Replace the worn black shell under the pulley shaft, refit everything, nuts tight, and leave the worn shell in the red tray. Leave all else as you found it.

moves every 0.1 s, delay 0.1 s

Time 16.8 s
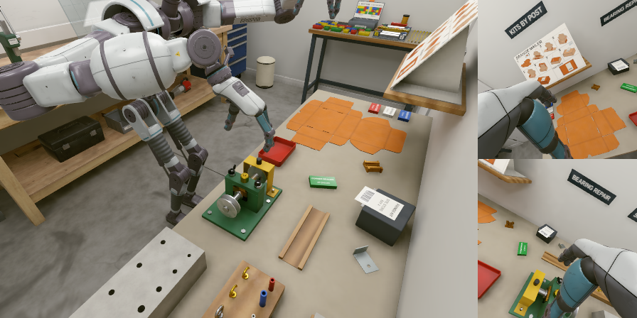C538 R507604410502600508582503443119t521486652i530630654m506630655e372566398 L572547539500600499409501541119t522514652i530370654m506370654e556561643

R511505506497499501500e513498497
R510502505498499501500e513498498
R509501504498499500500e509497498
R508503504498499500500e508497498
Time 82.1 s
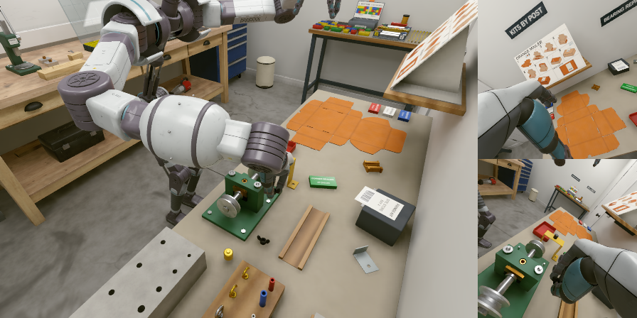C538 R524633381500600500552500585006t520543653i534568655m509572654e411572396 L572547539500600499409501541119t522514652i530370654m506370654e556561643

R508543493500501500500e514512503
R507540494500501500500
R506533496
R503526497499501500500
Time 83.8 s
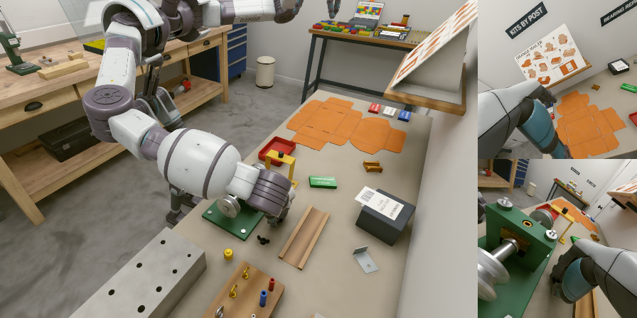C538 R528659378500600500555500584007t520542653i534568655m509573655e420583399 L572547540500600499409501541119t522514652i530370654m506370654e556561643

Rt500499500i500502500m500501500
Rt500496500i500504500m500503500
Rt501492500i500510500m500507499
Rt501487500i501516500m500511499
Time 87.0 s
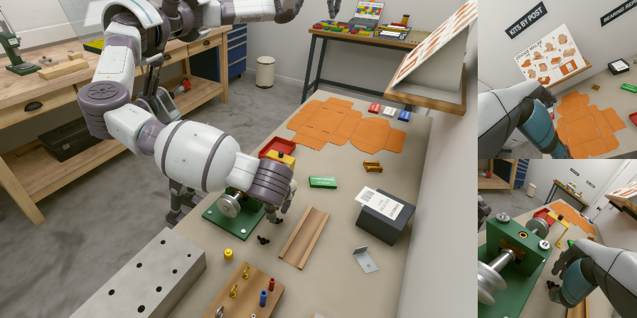C538 R528651378500600500554500584028t521534653i534582655m509582654e418579398 L573547539500600499409501541119t522514652i530370654m506370654e556561642

R500501500t500489502i498514502m499492495
Rt499473502i497531502m498478473
Rt500460500i490540499m499474454
Rt501467498i492529497m501481452
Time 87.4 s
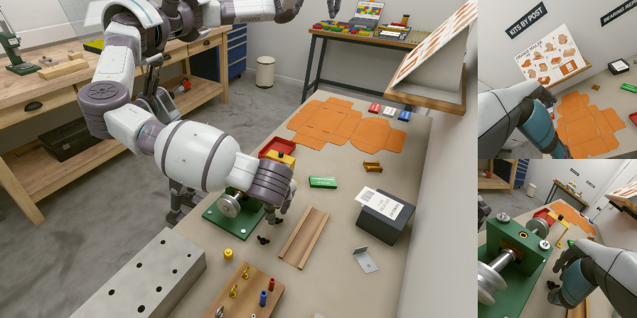C538 R528651378500600500554500584035t521528654i533590656m508578651e418579398 L572547539500600499409501541119t522514652i530370654m506370654e556561643

Rt501480497i493516496m501493469
Rt501489497i496507497m501500484
Rt500494498m500501492
hold
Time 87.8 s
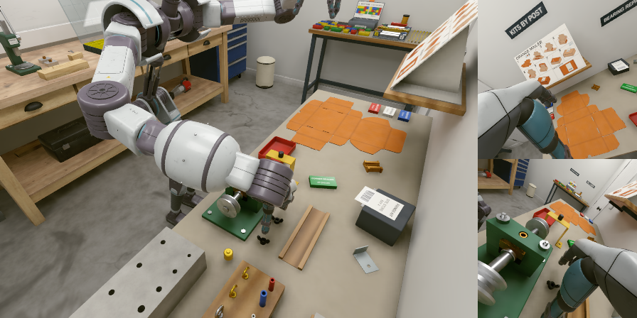C538 R528651378500600500554500584076t522491653i524622655m508554599e418579398 L572547539500600499409501541119t522514652i530370654m506370654e556561642

hold
hold
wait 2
R500494500
R499487501t500507501i500498500
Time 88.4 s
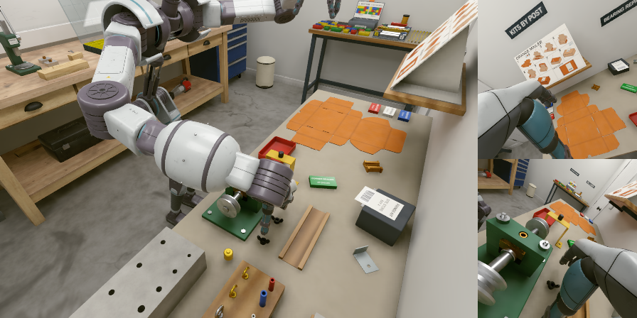C538 R528651378500600500554500584083t522486652i522625654m508555593e418579398 L572547539500600499409501541119t522514652i530370654m506370654e556561643

R498481502t500511501i500494500
R496479503t500513501i500492500
R496477504t499512501i499491499
R496477503t499511500i499491499
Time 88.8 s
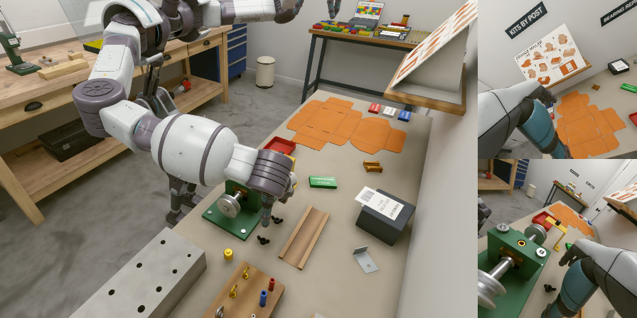C538 R528644379500600500554500584069t522497653i522618655m508555593e416577397 L572547539500600499409501541119t522514652i530370654m506370654e556561643

R496477504t500512500i500490500e492488498
R495477504t500510497i500490496
R495476504t501511491i501490491
R494477504t502511484i502490486
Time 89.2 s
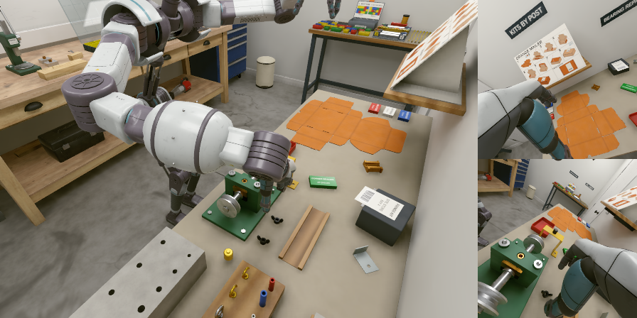C538 R526634380500600499554500584049t521510653i522605654m508555593e412573396 L572547539500600499409501541119t522514652i530370654m506370654e556561642

R493479507t503509483i503491484
R491482509t502506488i503491489
R488488511t501507495i502491495
R486493512t500509498i501490499
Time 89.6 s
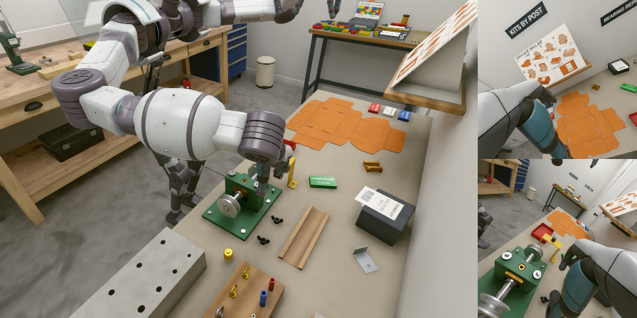C538 R523626383500600499555500584030t524523635i525592636m508555593e408570396 L572547539500600499409501541119t522514652i530370654m506370654e556561643

R485498513t500510500i500495500
R486501512i501495500
R489505509t500501500i500497500
R492508507t500499500e490498500
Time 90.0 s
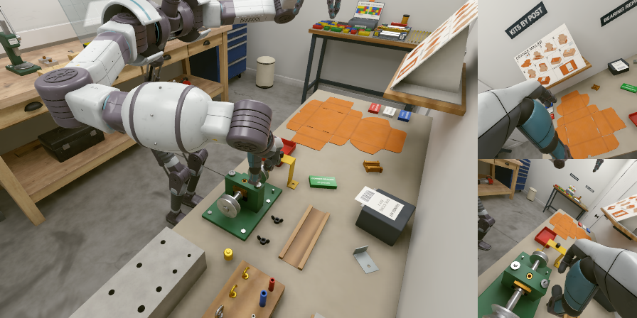C538 R517624388500600499555501584016t524533634i526583635m508555593e400569395 L572547539500600499409501541119t522514652i530370654m506370654e556561643

R496508504t500501500i500498500
R499505501t500503500
R500504501t500501499i500498499
R500501500t500503498i501496498m500500497
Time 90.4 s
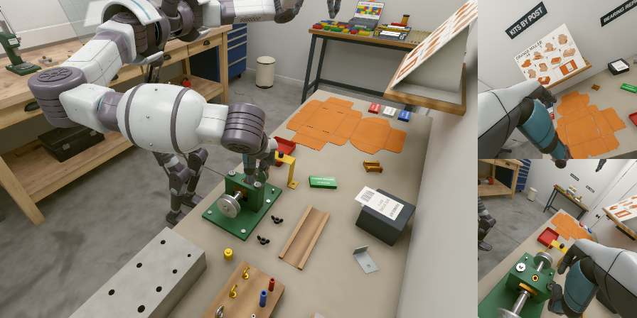C538 R514627390500600500554500584013t524534634i526580635m508555593e397569395 L572547539500600499409501541119t522514652i530370654m506370654e556561643

R500500500t500502500i499500500m500499500
Rt500501500i500499500m500499500
R500501500t500500501i500502501m500500502
R500506500
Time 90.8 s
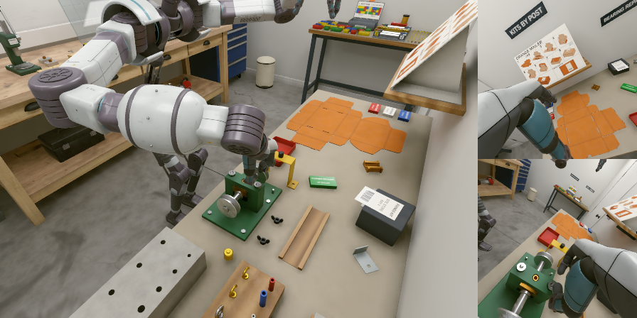C538 R514627390500600500554500584010t524536633i526579635m508554592e397569395 L572547539500600499409501541119t522514652i530370654m506370654e556561643

R499511500
R499515500
R500516500
R500516500
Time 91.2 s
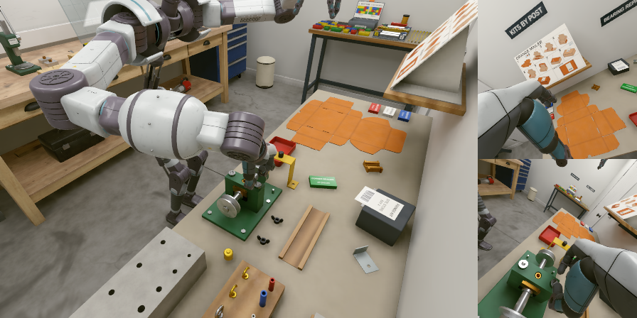C538 R514632390500600500554500584011t524536633i526580635m508554593e397571395 L572547539500600499409501541119t522514652i530370654m506370654e556561643

R500514500
R500512500
R500510500
R500505500
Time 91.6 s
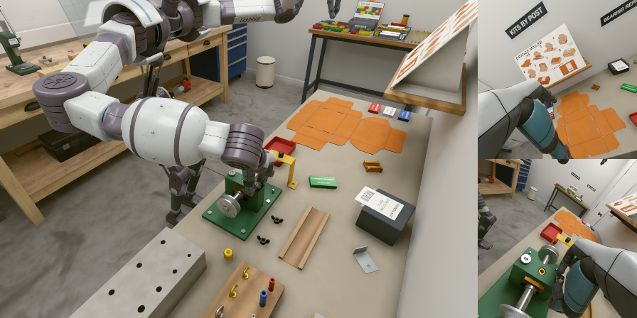C538 R514638390500600500554500584011t524536633i526580635m508554593e397573395 L572547539500600499409501541119t522514652i530370654m506370654e556561643

Ri499501501
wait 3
Ri499502502
hold
R501503499
Rt500503500i500498501
Rt500505500i500496501
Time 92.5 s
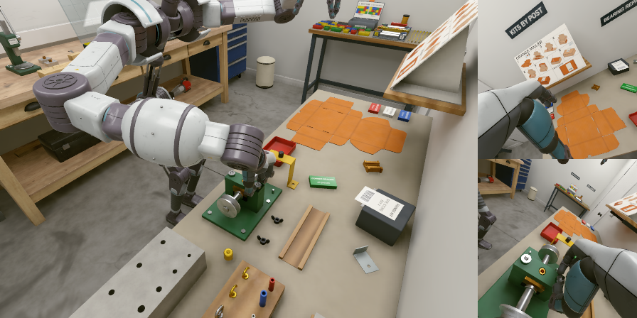C538 R514638390500600500554500584010t524536633i526579634m508554593e397573395 L572547539500600499409501541119t522514652i530370654m506370654e556561643

hold
Rt500499500i501496501
Rt500500499i500500501
Rt500503498i500497499m500500497
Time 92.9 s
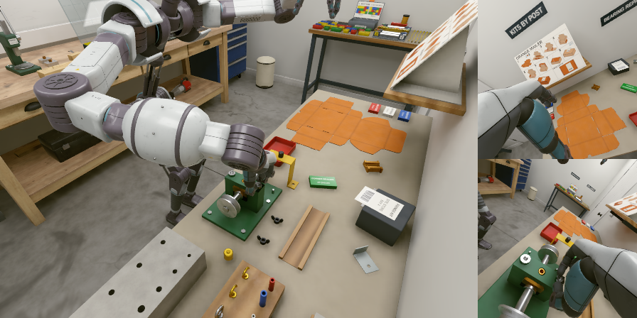C538 R514638390500600500554500584006t524539633i526576635m508554593e398573395 L572547540500600499409501541119t522514652i530370654m506370654e556561643

Rt501508497i501495498m500499496
Ri501495498
Rt501509497i501493498m500500496
Rm500500496
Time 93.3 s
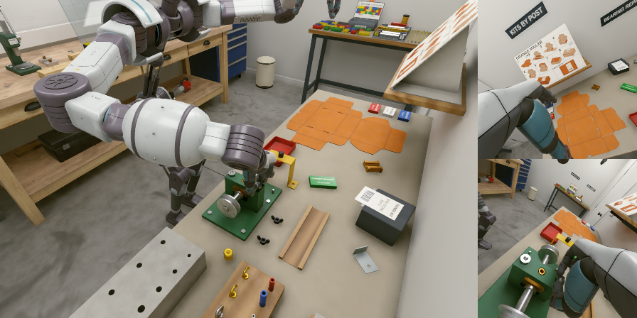C538 R515638390500600500554500584005t524539633i527575634m508554590e398573395 L572547540500600499409501541119t522514652i530370654m506370654e556561643

Rm501500496
Rm501500496
hold
R500501499m500500496
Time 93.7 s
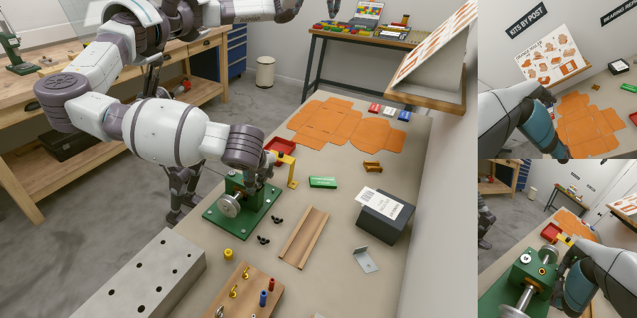C538 R514638390500600500554500584004t525540632i527575635m509554585e398573395 L572547540500600499409501541119t522514652i530370654m506370654e556561643

R500497499
R500493499m500500497
R500490500i501491496m500501498
R500488500
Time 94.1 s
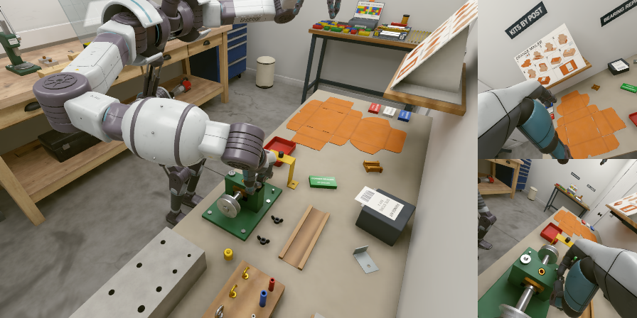C538 R514637390500600500554500584003t525541632i526575635m509554581e397573395 L572547539500600499409501541119t522514652i530370654m506370654e556561643

R500488500i502491496m500502498
R500486500t500504500i501494497e498493500
R500480500t500503500i501495497e500490499
R503478500501502500500
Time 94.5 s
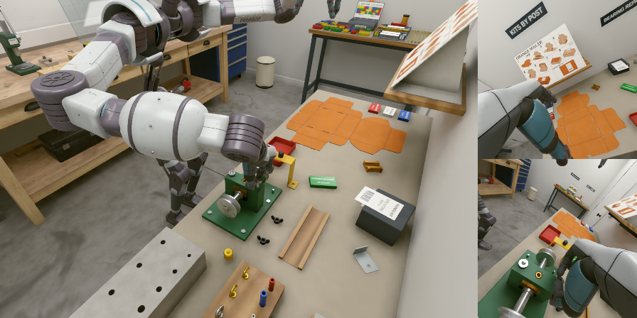C538 R514632390500600500554500584003t525541632i527575636m509556579e397571395 L572547539500600499409501541119t522514652i530370654m506370654e556561643

R508482502501505500500
R515489504501509499500
R523495506500513499500
R530503507500517499500t500504499i501494497
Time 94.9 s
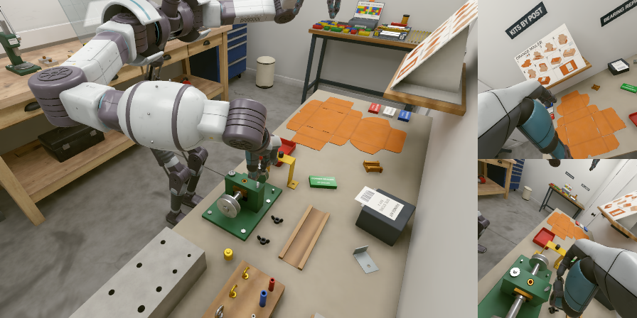C538 R517624391500600501559499581004t525541633i527575636m509556578e398569395 L572547539500600499409501541119t522514652i530370654m506370654e556561642

R536510509500520499500t500505498i501493496
R541520510500523498500t500506498i501492496
R545529511500526497500t501507497i502492495e516505501
R547535512500527497500t501507498e519505502
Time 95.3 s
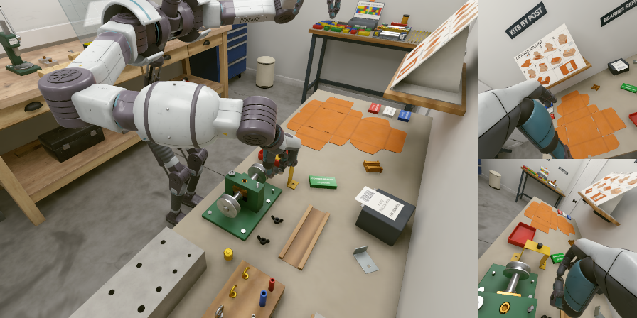C538 R532628395501600501580499559004t524541633i527575636m509556578e403570395 L572547539500600499409501541119t522514652i530370654m506370654e556561642

R548536513500527497500i502491495
R546535512499526497500
R542532511498524497500
R537529510498521497500
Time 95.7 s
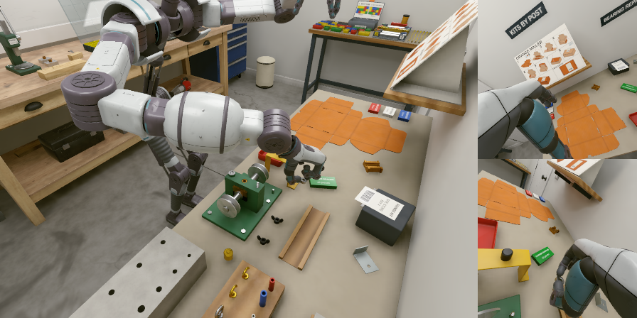C538 R552642400503600500597497524004t524541633i527575636m509556578e414573397 L572547539500600499409501541119t522514652i530370654m506370654e556561643

R530527509499518497500
R522526506499513498500e520506505
R513526503499508498500e515506504
R507523501499504499500
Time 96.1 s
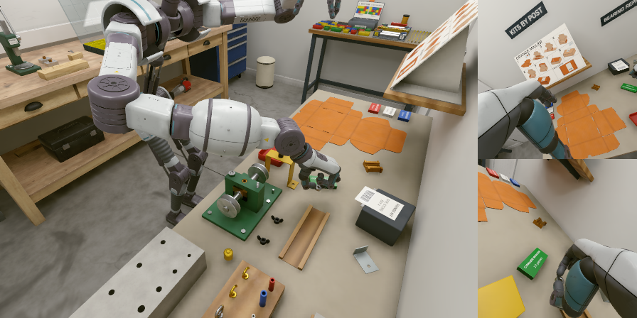C538 R565654403505600498600495499004t524541633i527575636m509556578e425576399 L573547539500600499409501541119t522514652i530370654m506370654e556561643

R502518501499502499500
R500510500
hold
R500500500
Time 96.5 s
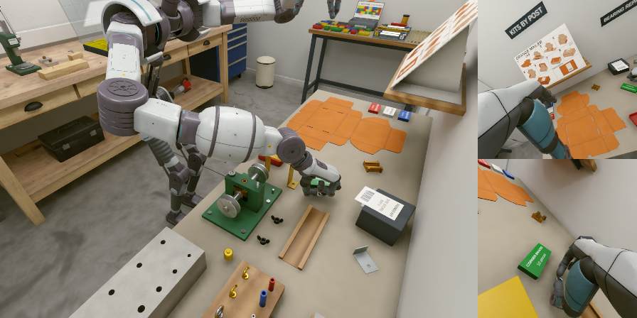C538 R567661404507600497600493494004t524541633i527575636m509556578e427578400 L573547539500600499409501541119t522514652i530370654m506370654e556561643

hold
hold
R500501500499500497500
R499501500499500493500
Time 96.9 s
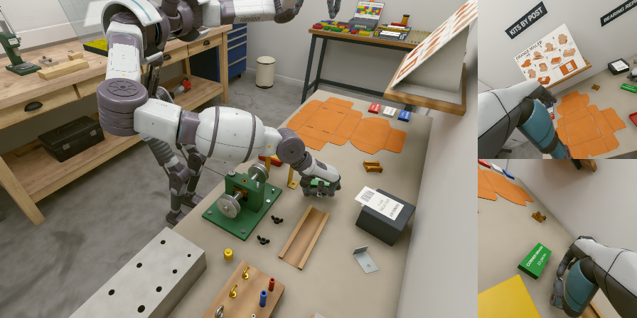C538 R567661404507600497600493495004t524541633i527575636m509556578e427578400 L572547539500600499409501541119t522514652i530370654m506370654e556561643

R498502500499500490500
R498502499499500488500
R498503500499500488500
R498504500500500489500
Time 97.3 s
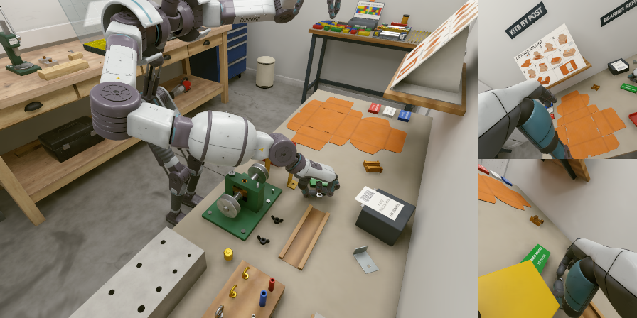C538 R567662404520598496598480495004t524541633i527575636m509556578e422581399 L572547539500600499409501541119t522514652i530370654m506370654e556561643

R500504502500500493500
R500505500t501504499i501493496
R500506500500500499500t500501500i500498499
Rt500499500i500501500
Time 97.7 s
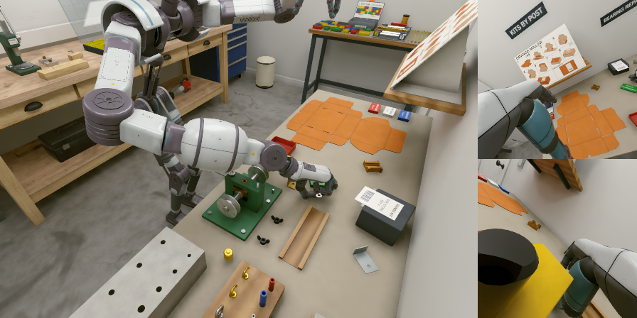C538 R567662404530595495595470495004t524541633i527575636m509556578e417585399 L572547539500600499409501541119t522514652i530370654m506370654e556561643

hold
Rt501498500
Rt501497500i500501499
Rt501495501i500503500
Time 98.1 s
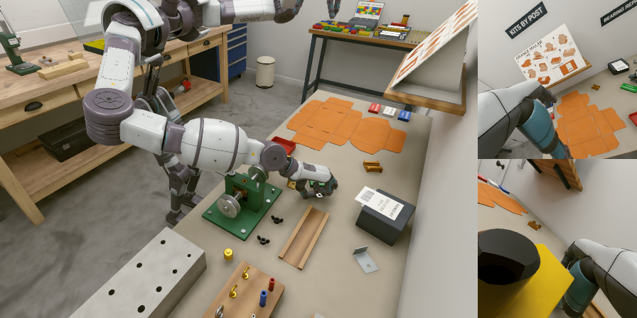C538 R567662404530595495595470495004t523541632i527576636m509556578e417585399 L572547540500600499409501541119t522514652i530370654m506370654e556561643

Rt501490502i499508499m500499504
R500505499t502487503i499507500m500498509
Rt502487503i499504499m500498509
Rt502488502m499499509
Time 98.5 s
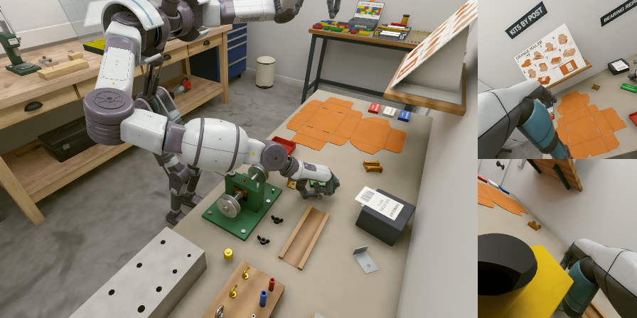C538 R568662404530595495595470495011t523537632i526583635m509555582e418585399 L572547540500600499409501541119t522514652i530370654m506370654e556561643

Rm499500506
hold
Rm500501502
hold
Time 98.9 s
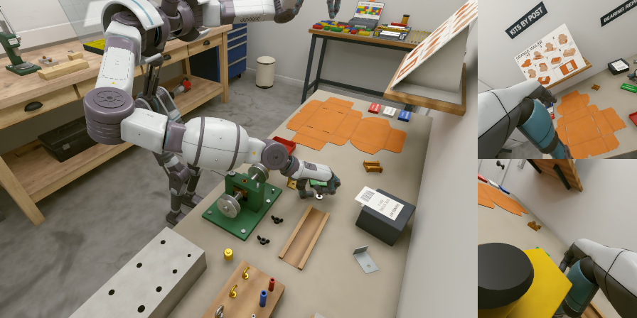C538 R568662404529596496595471495017t524531633i526583635m508554592e418584399 L572547540500600499409501541119t522514652i530370654m506370654e556561643

Rm500500501
Rt501495501
hold
Ri500500501
Rt501496501
R498505498
R498497498
R499485498t501497501
R500469499e494485496
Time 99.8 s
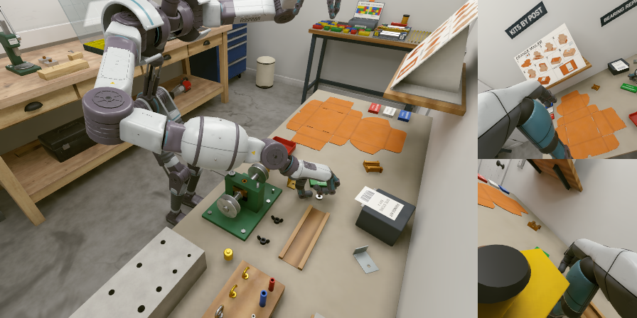C538 R567661404529596495595471495020t525528634i526584636m508554593e417584399 L573547539500600499409501541119t522514652i530370654m506370654e556561643

R496459500500498500500t499502500i500497500
R489458500500495501500t499505500
R480459499500491502500t499506499
R470463499501487504500
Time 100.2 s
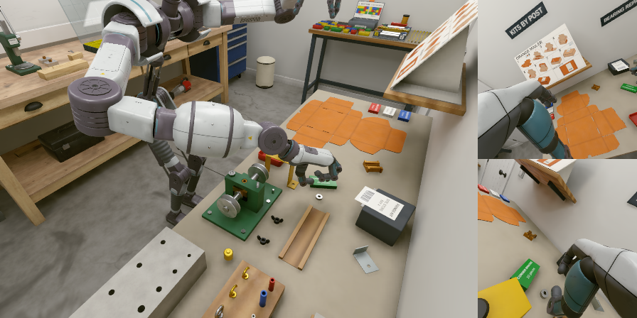C538 R564644404529596496596471499016t525531634i526581636m508554593e413576397 L573547540500600499409501541119t522514652i530370654m506370654e556561642

R462464498501484506500t499504500
R457465499500482506500
R454467500500480506500t500498500i500498499
R450477500500478507500t501500499i501496499m500500498
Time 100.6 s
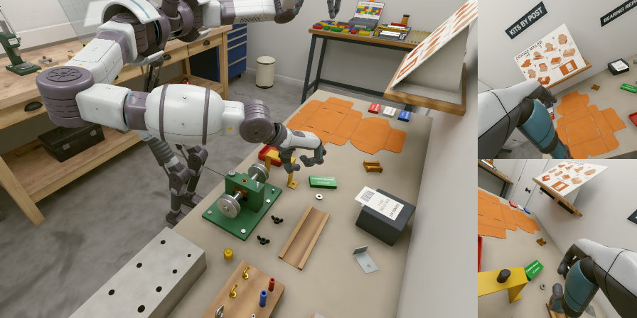C538 R550631403524597501595476518012t524535634i526581636m508554593e400569395 L572547539500600499409501541119t522514652i530370654m506370654e556561643

R447487500499476508500i500499500m500500501e474495501
R443495500499475508500i500499500m501500500e477495501
R442497500498474508500t500501500i500502500m500500501e476496502
R445500500498476508500e480498502
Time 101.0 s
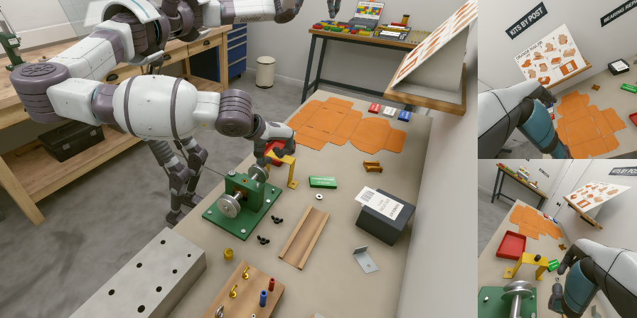C538 R528623403514599504586486549011t525535633i526579635m508554593e388566395 L572547539500600499409501541119t522514652i530370654m506370654e556561643

R451499500497478507500e484497502
R457502500497481506500e486497502
R465502500498484505500
R472501500499488505500
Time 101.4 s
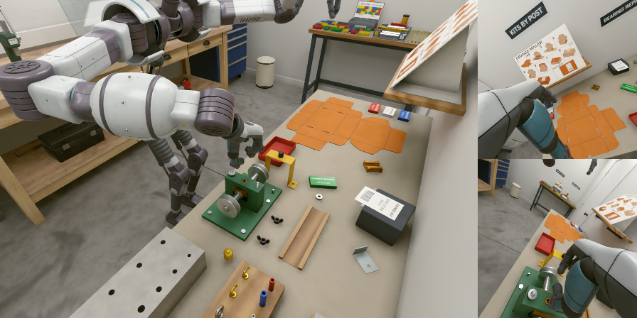C538 R504623402505600501565496576011t525536633i526580635m508554593e379565396 L572547539500600499409501541119t522514652i530370654m506370654e556561643

R478502501499490504500
R485501500499493503500
R491501500499496502500
hold
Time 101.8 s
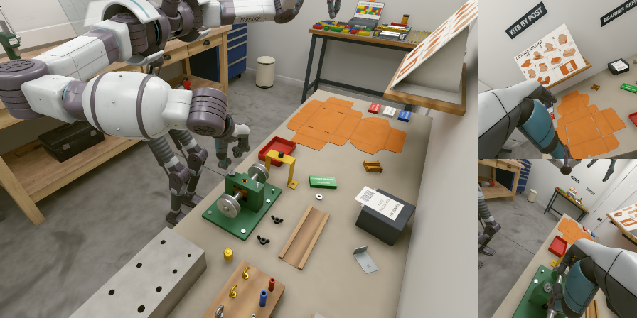C538 R496624402501600500555500583011t525536633i526580635m508554593e375565397 L572547539500600499409501541119t522514652i530370654m506370654e556561643

hold
R500500500
hold
R500503500
R499510500
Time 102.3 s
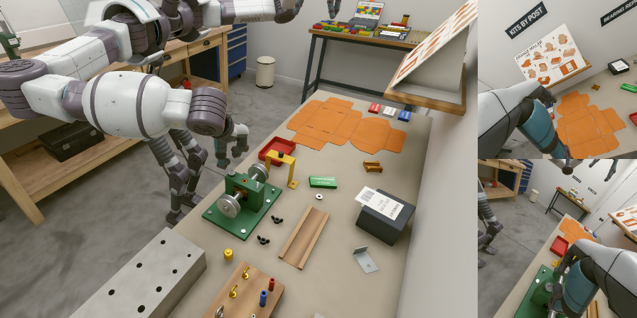C538 R495624402500600500555500584011t525536633i526580635m508554593e375565397 L572547539500600499409501541119t522514652i530370654m506370654e556561643

R499517500
R499520500
R500520500
R500519500
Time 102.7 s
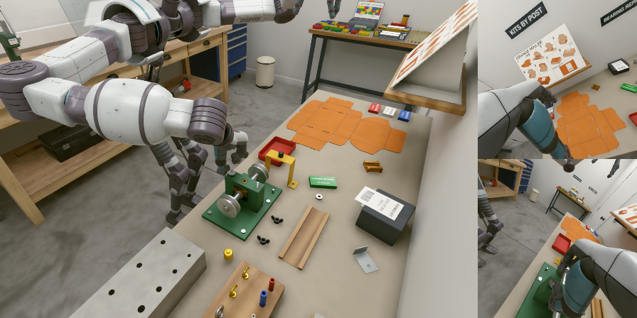C538 R495630403500600500555500584011t525536633i526580635m508554593e375566397 L572547539500600499409501541119t522514652i530370654m506370654e556561643

R500518500
R499515500
R499511500
hold
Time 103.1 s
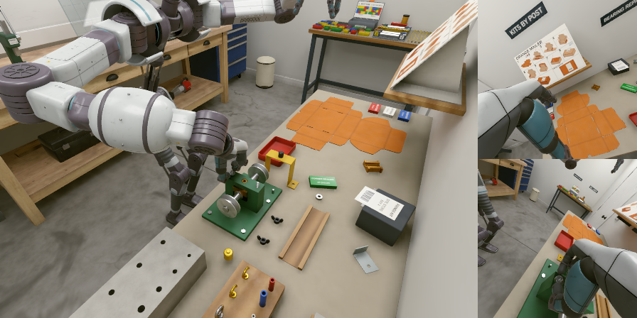C538 R495637403500600500555500584011t525536633i526580635m508554593e376568397 L572547539500600499409501541119t522514652i530370654m506370654e556561643

R500503500
hold
Ri499501502
hold
Rt499501501
Rt499502501i499500502
Rt499505500i500497501
R500503499t500504500i500496501
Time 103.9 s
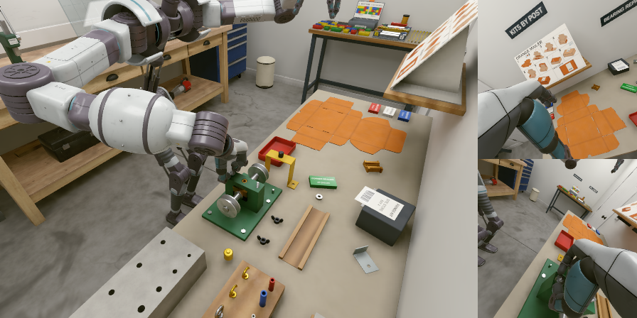C538 R495638403500600500555500584009t524537633i526579634m508554593e376568397 L572547540500600499409501541119t522514652i530370654m506370654e556561643

Rt500504500
Rt501499500i500501501
Rt500502498i500498499m500500499
Rt501505497i501495498m500499496
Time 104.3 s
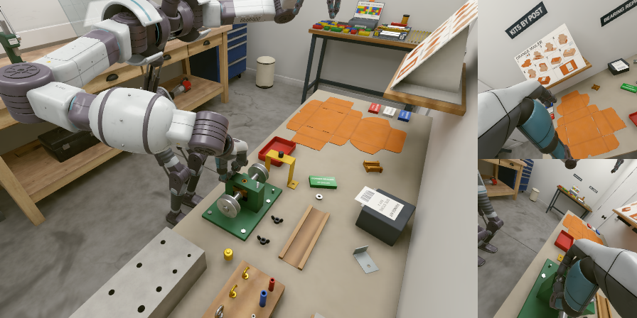C538 R495638403500600500555500584006t524539634i526577635m508554593e376568397 L572547540500600499409501541119t522514652i530370654m506370654e556561643

Rt501507497i501493498
Rm500500496
Rt501507498i501493498m500500496
Rm500500496
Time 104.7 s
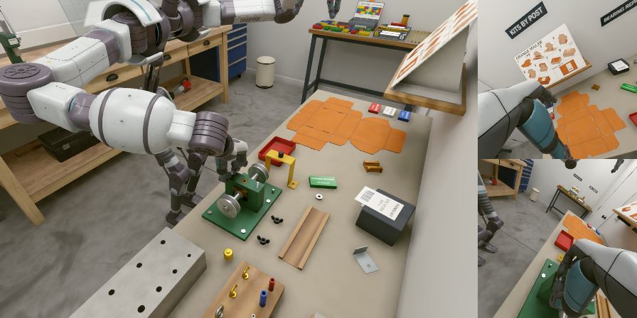C538 R495638403500600500555500584004t524540632i527576634m508553589e376568397 L572547539500600499409501541119t522514652i530370654m506370654e556561643

Rm500500496
Rm501500496
R500502499
R500498500m500500496
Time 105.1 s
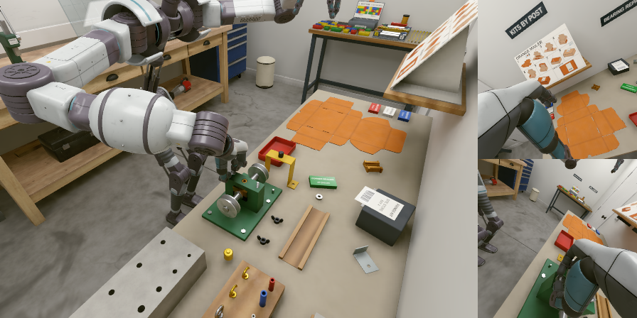C538 R495638403500600500555500584004t524540632i527576634m508554584e376568397 L572547540500600499409501541119t522514652i530370654m506370654e556561643

R499494500
R500491500i501492497m500501498
R500489500t500504499i501494498m500502498
R500488500t500505498i501493497
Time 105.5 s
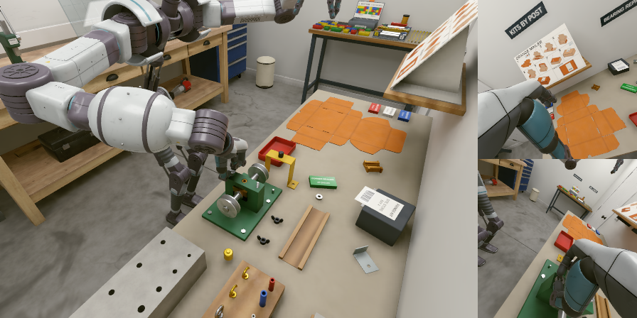C538 R495636403500600500555500584003t525541633i526576635m509554580e375568397 L573547539500600499409501541119t522514652i530370654m506370654e556561642

R500487500t500503499i501495497
R500483500t500502500i501496498
R502479500501500500500m500500501
R508480498501501500500
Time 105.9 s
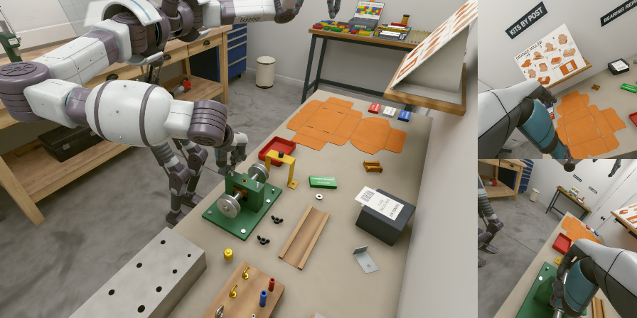C538 R495630403500600500555500584004t524541633i527575635m509556578e375567397 L572547539500600499409501541119t522514652i530370654m506370654e556561643

R517486497501503500500e515495497
R528494495501505500500
R538498492500506499500
R545501491501507499500t500503499m500500499
